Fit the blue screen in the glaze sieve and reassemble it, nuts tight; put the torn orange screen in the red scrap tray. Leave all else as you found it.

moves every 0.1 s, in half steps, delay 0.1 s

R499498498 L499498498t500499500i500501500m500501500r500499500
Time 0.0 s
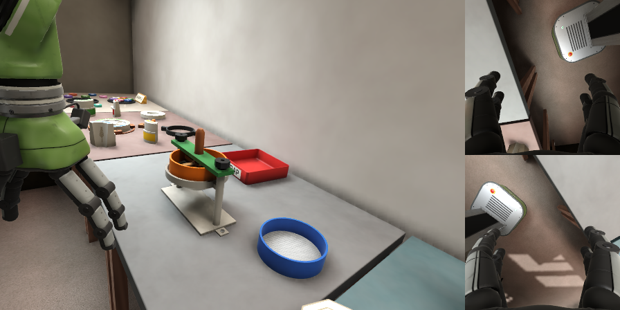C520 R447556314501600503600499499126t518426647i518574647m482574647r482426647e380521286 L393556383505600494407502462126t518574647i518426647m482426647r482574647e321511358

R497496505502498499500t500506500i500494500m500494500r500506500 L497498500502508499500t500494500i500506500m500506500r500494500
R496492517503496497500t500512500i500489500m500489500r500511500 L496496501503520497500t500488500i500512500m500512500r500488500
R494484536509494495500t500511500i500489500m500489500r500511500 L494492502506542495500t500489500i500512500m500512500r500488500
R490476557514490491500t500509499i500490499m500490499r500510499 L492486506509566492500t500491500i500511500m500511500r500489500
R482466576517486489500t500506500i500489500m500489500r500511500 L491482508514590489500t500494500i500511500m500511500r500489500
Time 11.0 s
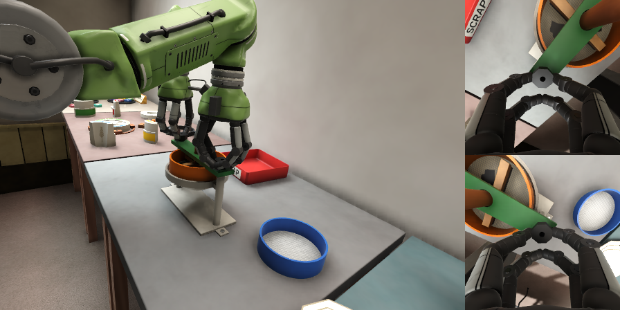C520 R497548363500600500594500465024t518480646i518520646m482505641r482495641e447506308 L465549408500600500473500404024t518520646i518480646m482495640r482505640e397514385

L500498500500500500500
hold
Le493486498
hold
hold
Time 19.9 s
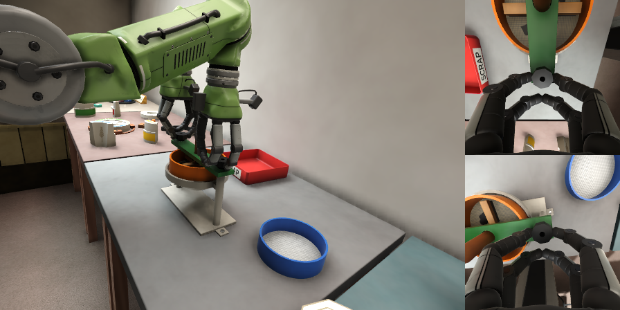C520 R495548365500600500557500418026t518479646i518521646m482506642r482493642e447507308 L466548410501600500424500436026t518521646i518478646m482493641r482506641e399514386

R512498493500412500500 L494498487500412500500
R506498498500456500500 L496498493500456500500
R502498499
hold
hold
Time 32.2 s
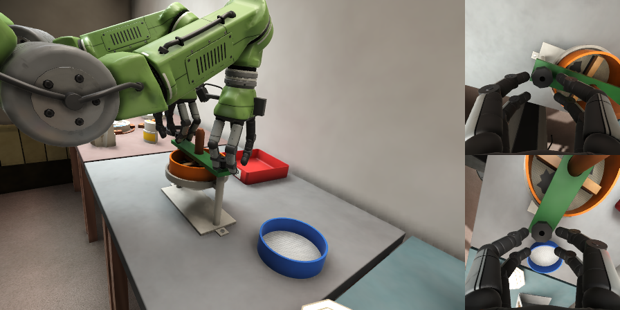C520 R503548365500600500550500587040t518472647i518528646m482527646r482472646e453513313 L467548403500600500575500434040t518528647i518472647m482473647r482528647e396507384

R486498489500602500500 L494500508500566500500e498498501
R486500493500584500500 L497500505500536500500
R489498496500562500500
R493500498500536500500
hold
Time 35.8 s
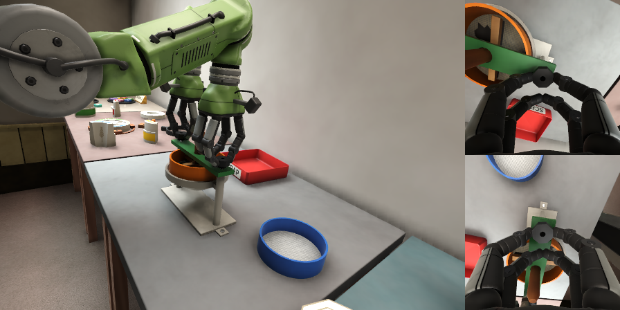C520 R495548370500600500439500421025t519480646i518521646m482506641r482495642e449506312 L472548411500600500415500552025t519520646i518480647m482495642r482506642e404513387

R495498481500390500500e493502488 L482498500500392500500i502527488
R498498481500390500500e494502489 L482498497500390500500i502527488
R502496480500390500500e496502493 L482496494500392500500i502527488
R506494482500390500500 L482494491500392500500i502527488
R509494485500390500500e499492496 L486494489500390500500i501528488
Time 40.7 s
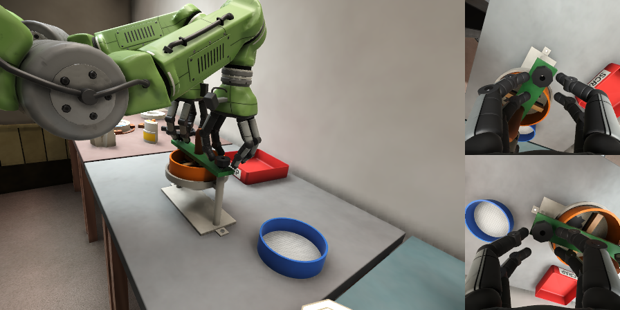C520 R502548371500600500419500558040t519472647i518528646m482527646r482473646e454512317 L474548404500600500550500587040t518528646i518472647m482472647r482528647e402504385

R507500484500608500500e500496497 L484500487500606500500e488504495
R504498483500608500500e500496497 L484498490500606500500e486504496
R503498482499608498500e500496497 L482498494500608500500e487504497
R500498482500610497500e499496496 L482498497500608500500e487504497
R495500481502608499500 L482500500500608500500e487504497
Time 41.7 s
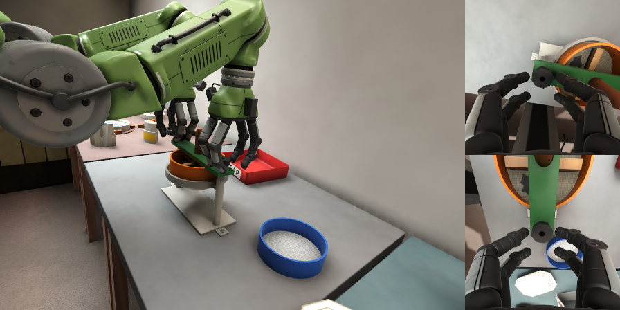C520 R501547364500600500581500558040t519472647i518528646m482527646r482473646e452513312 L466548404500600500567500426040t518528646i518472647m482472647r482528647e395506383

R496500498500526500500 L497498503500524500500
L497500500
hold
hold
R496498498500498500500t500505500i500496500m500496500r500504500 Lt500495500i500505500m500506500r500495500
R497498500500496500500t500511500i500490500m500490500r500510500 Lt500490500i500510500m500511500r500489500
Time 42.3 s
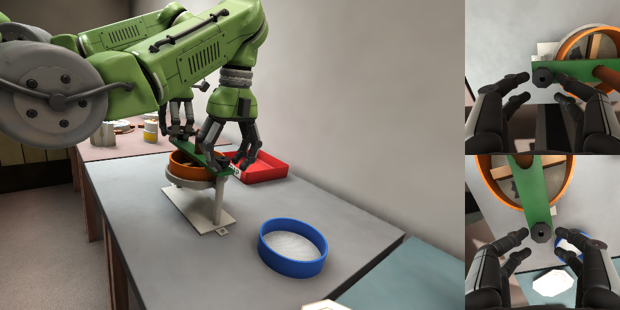C520 R501548363500600500590500543040t519472647i518528646m482527646r482473646e451513312 L466548404500600500554500416040t518528646i518472647m482472647r482528647e395506383

Rt500511500i500489500m500489500r500511500e500492500 L499498498500498500500t500498499i500503499m500504499r500496499
R499498498500496500500t500504499i500494499m500494499r500507499 L500498500500496500500t500492498i500512497m500512496r500488496e503506500
Rt500509496i500487495m500489496r500512495 Lt500486495i500521492m500519492r500481492
R500500500500494500500t500516492i500477489m500481491r500519490e499492498 L499502498500494500500t500482494i500527490m500524490r500476490e503506500
R503500500500478500500t500517493i500476489m500482491r500518491 L499500496500478500500i500525490r500483493
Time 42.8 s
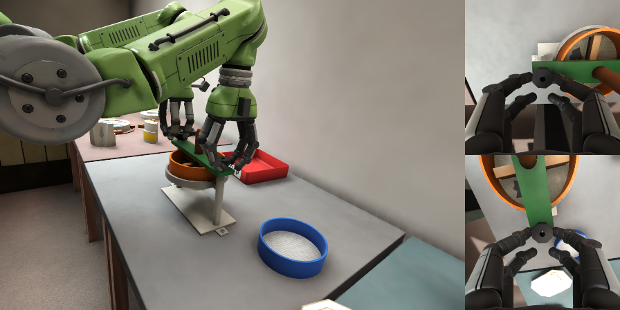C520 R501548363500600500589500546027t519479647i518521647m482516645r482485645e451512311 L466548404500600500555500417026t518521646i518479646m482487643r482513643e395507384

R506498501500458500500t499520492i500474489m500485493r500514494 L502500493501458502500t500481493i500527489m500511496r500489496
R508498506500428500500m500490496r500510497 L507500489501428502500
R510498510500402500500t499519493e504494505 L511500488500402500500i500526489e514510501
R509496514502390499500t500519493e505500506 L514500491500390500500e514502501
R507496515500388500500e505504506 L515500493500388500500e515496503
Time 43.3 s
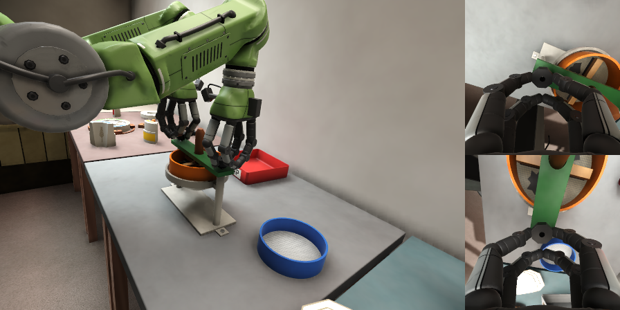C520 R502548365500600500548500588024t518480646i518520646m482507641r482495641e452509313 L468548403500600500592500462025t518520646i518479646m482495642r482506642e398508384

R503498516500388500500e508502509 L516500497500388500500e515496503
R500498518500388500500e506502508 L516500500500388500500e517494504
R496498517500388500500e504502507 L514498504500388500500e517498504
R493498516500388500500e502504506 L514500507500388500500e515498506
R490498513500386500500e502504506 L512500511499388498500e514498507
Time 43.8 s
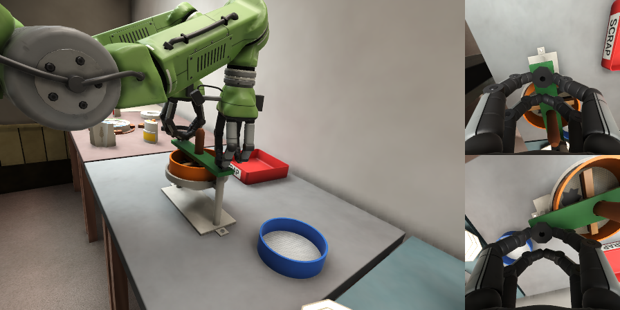C520 R503548369500600500460500592025t519479646i518520646m482507641r482495641e453509315 L472547403499600500587500549025t518520646i518479646m482495642r482506642e401508385

R486498511500386500500 L510498512499388498500e511498507
R484498508500388500500e497492500 L506500513500388500500e509498505
R483498504500388500500e497500500 L503500516500388500500e507498505
R482498500500386500500e497508500 L498500517500386500500e504500505
R482498497500388500500e496508498 L496498517500388500500e501502504
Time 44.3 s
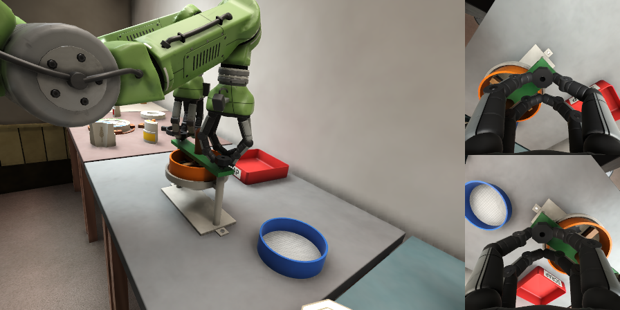C520 R499547372500600500401500514024t519480646i518520646m482507641r482495641e453509316 L474547406500600500505500600025t518520646i518479646m482495642r482506642e403507386

R482498494500388500500e494506499 L491498515500388500500e497502503
R482498491500388500500e497504497 L490500513500388500500e494500502
R484500487500388500500 L488500510500388500500e490502500
R487500485500388500500e491496489 L484498508500388500500e489504499
R492500484500386500500e495502494 L483500504500388500500e486506499
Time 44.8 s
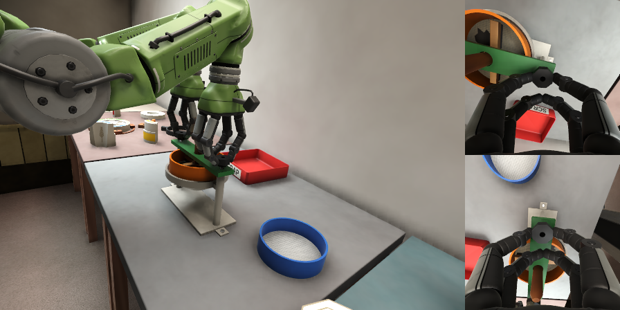C520 R495547370500600500435500424024t519480646i518521646m482507641r482495641e450510313 L472547410500600499418500557025t518520646i518479646m482495642r482506642e403507387

R495500481500388500500 L483500501500388500500e486506496
R498496481500388500500e493494488 L480498498500388500500e485504494
R500496482500388500500e498500494 L481496495500388500500e485504494
R506496482500386500500e500508497 L482496491500388500500e488506495
R509494482500388500500 L486494489500388500500e489504493
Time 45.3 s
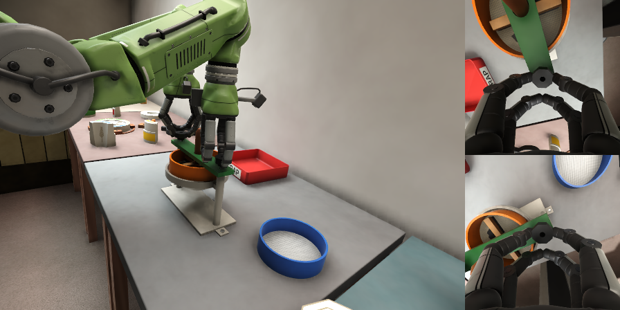C520 R494547366500600500540500408024t519480646i518521646m482507641r482495641e448511310 L467547411500600499413500452025t518520646i518479646m482495642r482506642e398509386

R510494487500388500500e499490496 L489494486501388502500e493506495
R512496490500394500500e502498499 L492494484500396500500e497510497
R509498495499432498500 L495498488500434500500
L498498494500474500500
hold
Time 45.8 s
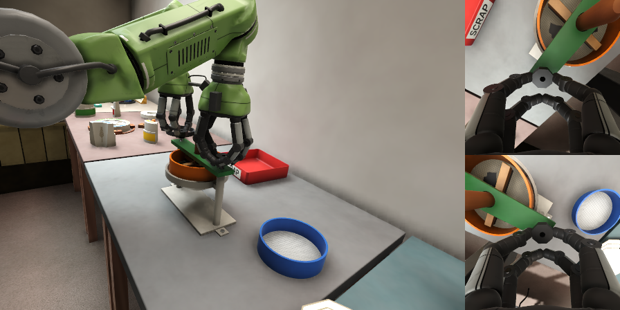C520 R497546363500600500593500464024t519480646i518521646m482507641r482495641e448506309 L465546408500600500472500404025t518520646i518479646m482495642r482506642e397510385

R499500498500500500500
hold
hold
R497492500 L497494500t500482493i500525490m500510495r500491495
R495486497t500516494i499476491m500492497r500507497 L497488503500502500500t500484494i500523491m500508496r500492496
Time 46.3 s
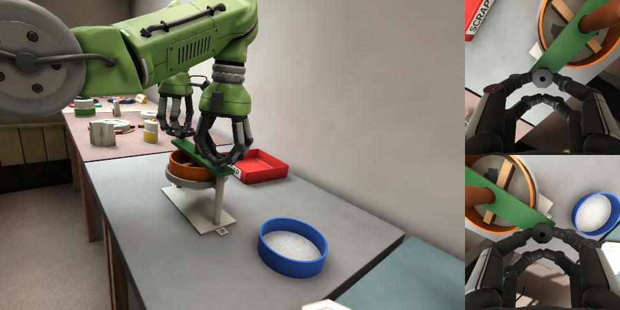C520 R497546363500600500594500466024t519480646i518521646m482507641r482495641e448505309 L465546408500600500474500403025t518520646i518479646m482495642r482506642e397510385

R485482491500504500500t500515494i499477491m500493497r500505497 L496482514500510500500i500522492m500507497r500493497
R472482482500510500500t500514495i499478492m500494498r500505498 L493478529500522500500t500485494i500521492m500506497r500494497
R451486468500518500500i499479492m500495498r500504498 L487486554500544500500t500486495i500520493m500505498r500495498
R432500455500526500500i499479492 L484502575500566500500
R431532453500532500500t500514495i499480492r500504498 L483532581502582499500m500504498r500496498
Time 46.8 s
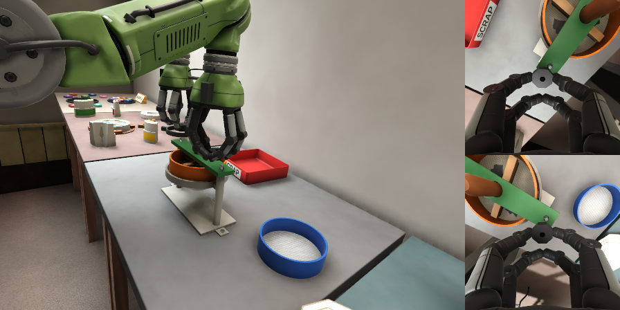C520 R492543360500600500592500460025t519480646i518521646m482507642r482495642e443503304 L464543414500600500458500409025t518520646i518479646m482494642r482506642e397506386

R437566458498536501500 L484562572502590499500
R452596467498538501500t500513495i499480493m500496498r500503499e479536471 L489594556502594499500t500487495i500519493e498528510
R464616475500538503500i499480493 L493614542502596499500
R471620480503536500500i499480493 L495620532502588499500
R476612483502532499500i499480493 L495614525502578499500
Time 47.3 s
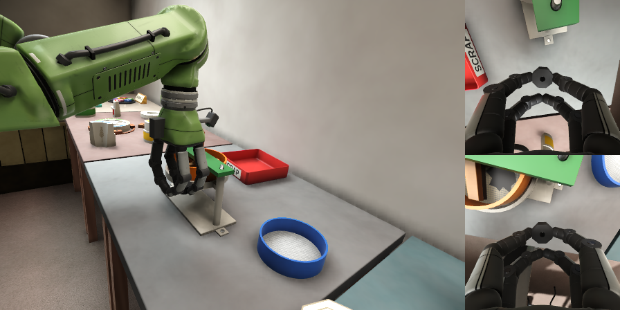C520 R477561351500600499574500433025t519480646i518521646m482507642r482494642e433513290 L461561431500600499406500467025t518520646i518479646m482494642r482506642e398511390

R481592487500524500500 L494596518502560499500
R487572490500516500500 L496574511502540499500
R492546494502508499500 L497548505503520497500
R496526498 L497528500
R499512498 L497512497
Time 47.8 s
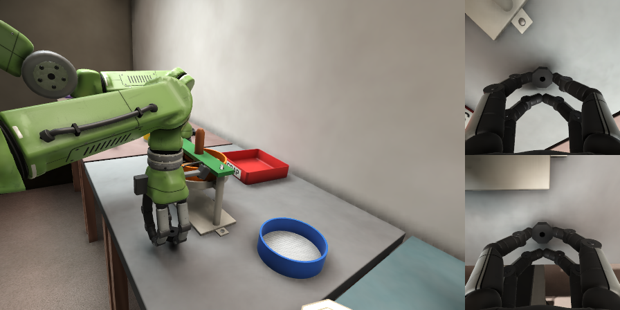C520 R473584348500600500560500420025t519480646i518521646m482507642r482494642e429522285 L461584436500600500401500514025t518520646i518479646m482494642r482506642e398518391

R499506498t500510497i499485495m500497499r500502499 L499506498500500500500t500490497i500514496m500503499r500497499
Rt500503499i500495499m500499500r500501500 L499502498t500497499i500505499m500501500r500499500
Rt500499500i500501500m500501500r500499500 Lt500501500i500499500m500499500r500501500
R499500498t500499500i500501500m500501500r500499500 Lt500501500i500499500m500499500r500501500
Rt500498500i500502500m500502500r500498500 Lt500502500i500498500m500498500r500502500
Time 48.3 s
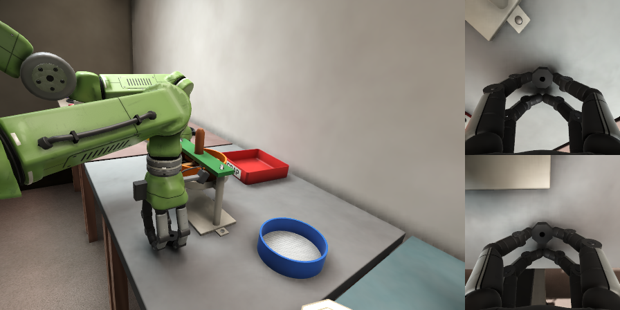C520 R473585348500600500560500420027t519478647i518522647m482508643r482494642e429523285 L461585436500600500401500514027t518521646i518478647m482493643r482507642e398518391

Rt500498500i500502500m500503500r500497500 Lt500502500i500498500m500497500r500503500
Rt500494500i500505500m500509501r500491501 Lt500506500i500495500m500491501r500509501
Rt500493500i500507500m500515503r500484503 Lt500507500i500494500m500484503r500516503
Rt500496500i500505500m500515503r500484504 Lt500504500i500496500m500484503r500516503
Ri500502500m500512503r500487503 Lm500488503r500512503
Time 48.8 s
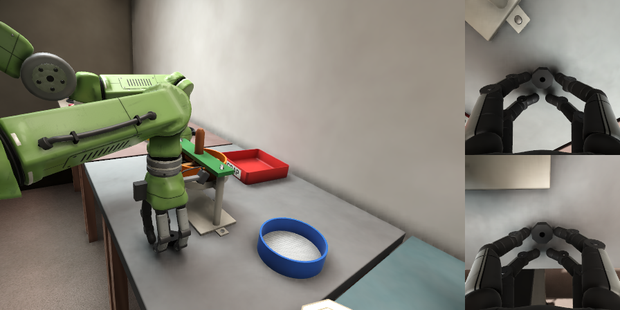C520 R473586348500600500560500420038t519472647i518527647m482516644r482485643e429523285 L461586436500600500401500514038t518527646i518473647m482485644r482516643e398518391

R499498498 Lm500493502r500507502
R499494498m500504501r500496501 L499494498m500496501
R499486498 L500486500500502500500
R498472501502500499500 L503478503502508499500r500501500
R498456504505498496500t500502500i500498500m500499500r500501500 L509474508503518497500t500503500i500497500m500497500r500503500
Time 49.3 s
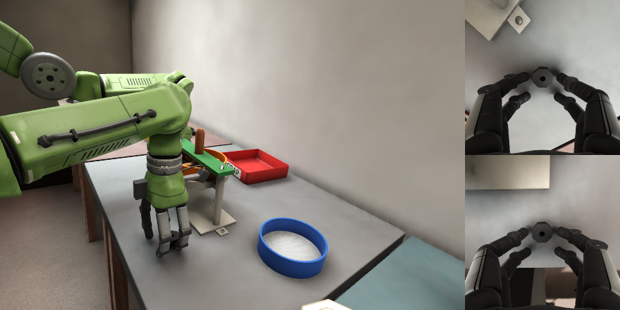C520 R474584348500600500560500420042t519471647i518529647m482528647r482472647e429522285 L461584436500600500401500515041t518529646i518471647m482472647r482528647e398518391

R500432510509494492500t500504499i500494499m500494499r500506499 L521474519503542495500t500508500i500492500m500491500r500509500
R500412516515492487500t500502500i500498500m500499500r500501500 L537478532505568491500t500513500i500487500m500486500r500514500
R501396523522490482500e495494481 L552486545511590488500t500516500i500483500m500483500r500517500e514492514
R502388527525488480500t500499500 L560494551515606487500t500518500i500482500m500482500r500518500e535486531
R501382530525486477500 L564498556520616489500t500518500i500481500m500481500r500519500
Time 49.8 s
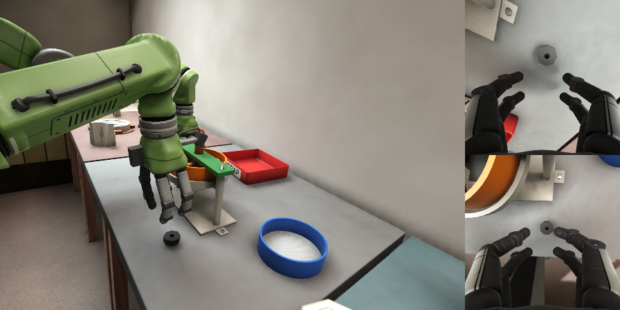C520 R474565352509599511564503424036t519474647i518526646m482526646r482474647e427519281 L469579443507600503418504558066t518541647i518459647m482459647r482541647e403516395

R502386534527486476500 L564496559524616491500t500518500i500481500m500481500r500519500
R505406547525486474500 L557500560528616490500t500518500i500481499m500481499r500519499
R508426563525486474500 L548496562531616490500t500512501i500484499m500484499r500516499
R511456579524488475500 L527490555535614492500t500507500
R514484589522490477500 L507478543539614494500t500505500
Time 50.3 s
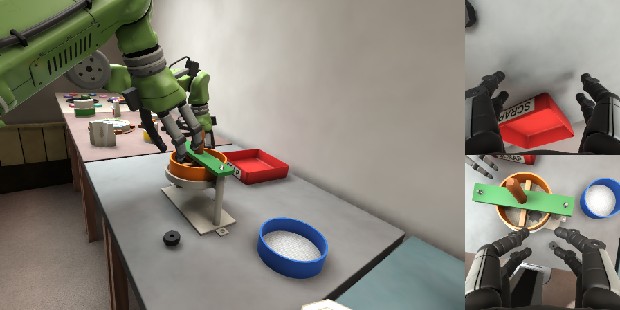C520 R476539364528590535574503433037t519473646i518527647m482527647r482473647e430518280 L485579458522597508509490599123t518569647i518430647m482431647r482570647e412512404

R513510582519492479500 L484462518543614496500
R511526564513494484500 L468450495546612499500
R508532538508496491500 L457440476550608501500e439498451
R504532517 L451434465551606502500
R502524506 L448430462555606504500
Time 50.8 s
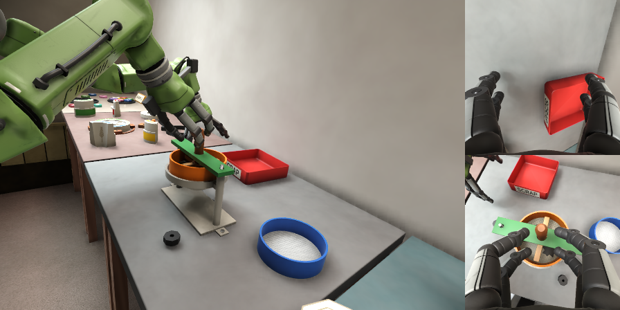C520 R481542383539579548579499438038t519473646i518527647m482527647r482473647e434523286 L480567461538591516587459526126t518575647i518426646m482426646r482574646e399512396

R501514502t500502500i500497500m500497500r500503500e500502500 L450434464558604504500e440522446
Rt500508500i500492500m500492500r500509500e503534510 L451434465560602507500e447540448
Rt500511500i500488500m500488500r500512500e503536510 L451436465562600509500e455550454
Rt500512500i500489500m500489500r500511500e505532509 L453440468559590509500e464546462
R499502498t500506498i500490497m500490497r500510497 L460450470553576508500
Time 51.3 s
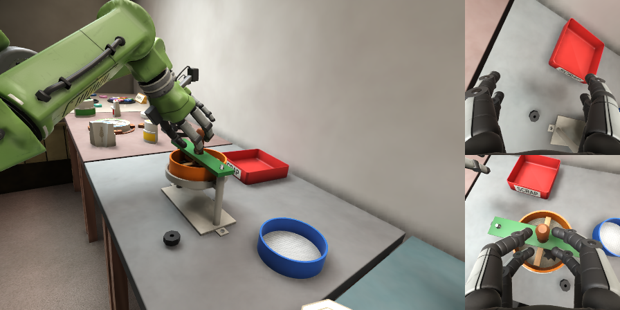C520 R481544384539578549579500438021t519482646i518518647m482519647r482482647e434525286 L468549453552583522566477429126t518575647i518426646m482426646r482574646e385521383

Rt500515494i500477490m500478490r500522490 L472464479539554507500
Rt500523487i500465479m500469481r500532481 L483478486524532504500
Rt500525487i500464479m500472483r500528483e500498500 L492490494510516502500e503528503
Rt500527486i500462478m500474484r500526484
R500498500r500526484
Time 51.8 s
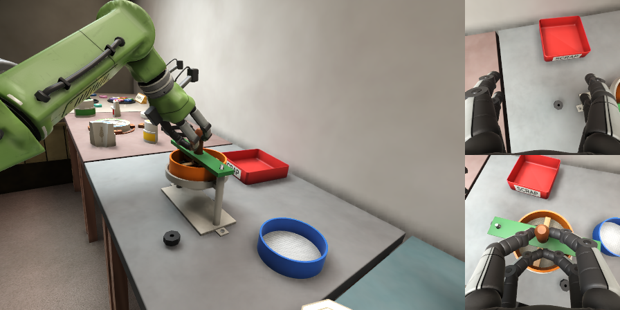C520 R481545384539578549579500438015t519484646i518515646m482505642r482495642e434524286 L463542449557578523537500407126t518575647i518426646m482426646r482574646e383524380

hold
Rr500526483 L499498498
Lt500504497i500495498m500495498r500505498
Lt500513492i500486493m500486493r500514493
Lt500521485i500477487m500477487r500523487
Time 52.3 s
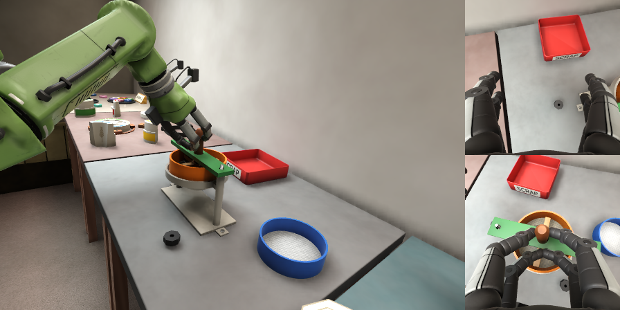C520 R481544384539578549579500438014t519485646i518515646m482505642r482496642e434524286 L463542449557579523537500407126t518575646i518425646m482425646r482575646e383525381

Lt500521483i500477484m500477484r500523484
Lt500514488i500484488m500484488r500516488
Rm500475484r500525483
Rm500476484r500524483
hold
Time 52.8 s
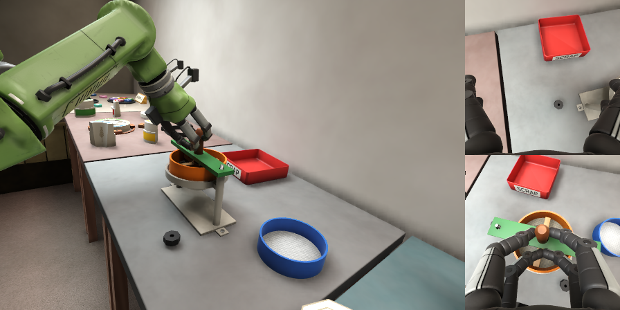C520 R481544384539578549579500438014t519485646i518515646m482505642r482496642e434524286 L463542449557579523537500407126t518601627i518398629m482398629r482602629e383525381

Rt500525487i500464479m500477485r500523485
R499492498t500523489i500467482m500479488r500520488
R499482498t500521490i500469483m500481489r500518489
R499464498t500520491i500470485m500482490r500517490
R499450498i500471486m500483491r500517491
R502436499t500519492i500472487m500484492r500516492
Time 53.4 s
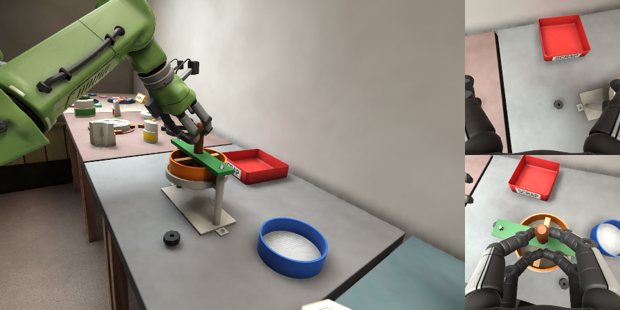C520 R481539384538578549579500438015t519484646i518515646m482505642r482495642e435524287 L463542449557579523537500407126t518601627i518398629m482398629r482602629e383525381

R509432498 L500500497t500497502i500503502m500503502r500497502
R527440496500504500500t500518492i500473487 L511500491501502502500t500492507i500510506m500510506r500490506
R551454492500508500500m500485492 L526500484500504503500t500488510i500513508m500513508r500487508
R582472490498514501500r500515492 L551502471499510506500t500489509i500512508m500512508r500488508
R608488489498518501500 L573504456499514508500t500496502i500505503m500505503r500495503
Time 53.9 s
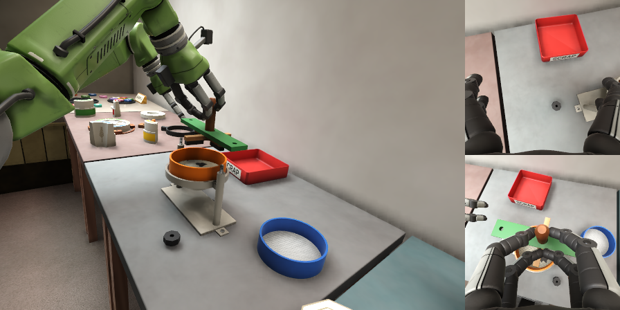C520 R489525383540579547576500435015t519484646i518515646m482506642r482495643e437520295 L466543447556580522535501406126t518591635i518408635m482408635r482592635e384525381

R622506488498520501500 L579506435499518511500t500499501i500503502m500502502r500497502
R622522485500520500500 L569506417499520511500t500498501i500506503m500505503r500494503
R617540485499520498500 L543506395499522511500t500491505i500516507m500516507r500484507
R609554485500522497500 L519504381498524510500t500498502i500501501m500501501r500499501
R605564486500522497500 L503504371498524510500t500496502i500506503m500507503r500494503
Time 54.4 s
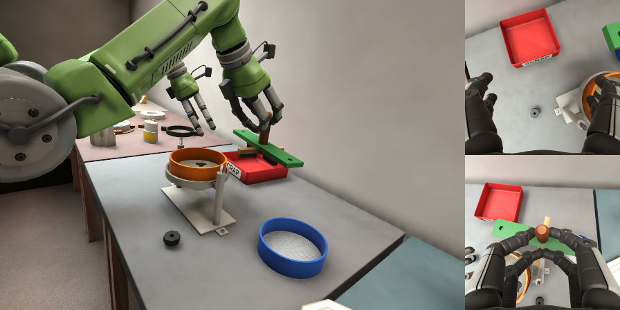C520 R523533379547580537562500422015t519484646i518515646m482506642r482495643e447521307 L483545423550586511516503401126t518583640i518421642m482421642r482579642e389523383

R604570488500520497500 L496506369495522509500t500503499i500492497m500493497r500508497
R606574488500520497500 L494510373495522509500
R606576488502522496500 L499516385495522507500i500494497m500494497
R605576489502522496500 L503526409497518505500
R600574490502520496500 L505536434497512505500
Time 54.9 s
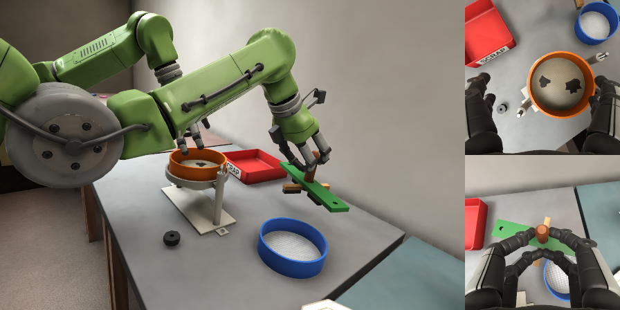C520 R552552375554580528547499412015t519484646i518515646m482506642r482495643e458523313 L482549392544590501498502400126t518586639i518414639m482414639r482586639e384524380

R583570491502516496500 L506540464497506503500
R565568494502512496500 L506538485
R539558497503508497500 L502524496
R516544497 L499512498t500496503i500504503m500503502r500495503
R500528500500502497500 L497504500t500490506i500510506m500509505r500489506
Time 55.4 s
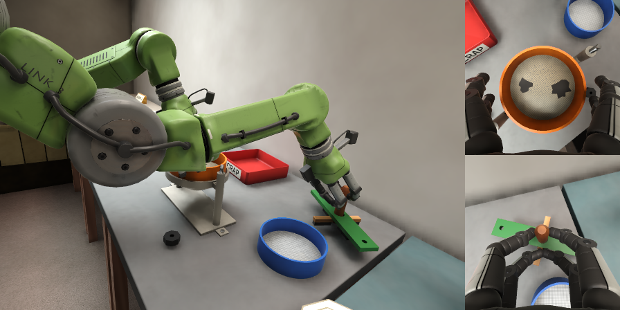C520 R567567373557579523538500407015t519484646i518515646m482506642r482495643e466524316 L484556387543590498495501400126t518586639i518413639m482414639r482586639e384525380

R497514500t500514495i500480492m500489495r500511495 Lt500487507i500513507m500512507r500486507
Rt500505498i500493497m500496498r500504498 Lt500489504i500514505m500511506r500487505
Rt500499500i500501500m500501500r500499500 Lt500493502i500512503m500510504r500489503
Rt500499500i500501500m500501500r500499500 Lt500496501i500510501m500510502r500489501
Rt500498500i500501500m500501500r500499500 L499500498t500506498i500507503m500506502r500494502
Rt500498500i500502500m500502500r500498500 Lt500497501i500518505m500516505r500482505
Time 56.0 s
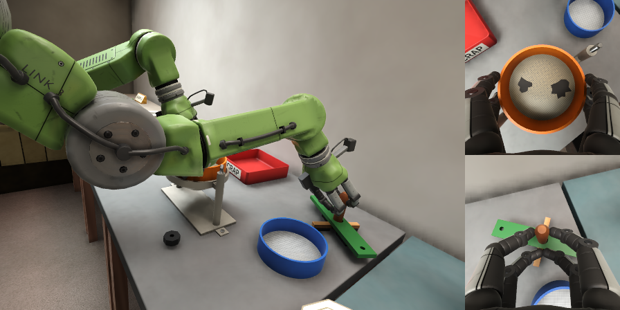C520 R567570373558578523537499407019t519482646i518517647m482507643r482493643e466525316 L484557387543590498495500400126t518573646i518428645m482427646r482572646e384525380

Rt500494500i500505500m500508501r500492501 Lt500488503i500529506m500527506r500470506
Rt500491500i500509500m500515502r500484502 Lt500484504i500534505m500533506r500464506
Rt500494500m500515503r500484503
Rt500497500m500512502r500488502 Lr500464506
hold
